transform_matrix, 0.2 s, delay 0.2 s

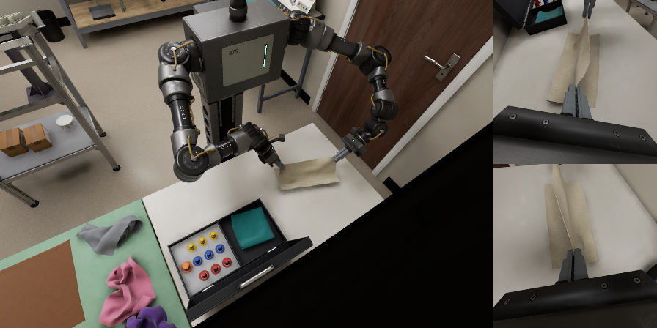R 448 9 922, 46 48 -74, 89 -28 36, 2. L 526 251 915, 0 -80 -60, -89 28 -37, 2. Base. Camera 865 -448 1835, -46 30 -84, 49 87 5
right matrix: 0.034 0.887 0.460 0.448 0.829 -0.282 0.484 0.009 0.559 0.365 -0.745 0.922; gripper: 0.002
left matrix: -0.463 -0.886 -0.002 0.526 -0.533 0.281 -0.798 0.251 0.708 -0.369 -0.603 0.915; gripper: 0.002
base: 0.000 0.000 0.000

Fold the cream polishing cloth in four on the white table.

right matrix: 0.025 0.881 0.472 0.436 0.827 -0.284 0.486 0.014 0.562 0.378 -0.736 0.903; gripper: 0.000
left matrix: -0.469 -0.883 0.020 0.513 -0.555 0.277 -0.784 0.255 0.687 -0.378 -0.620 0.898; gripper: 0.000
base: 0.000 0.000 0.001
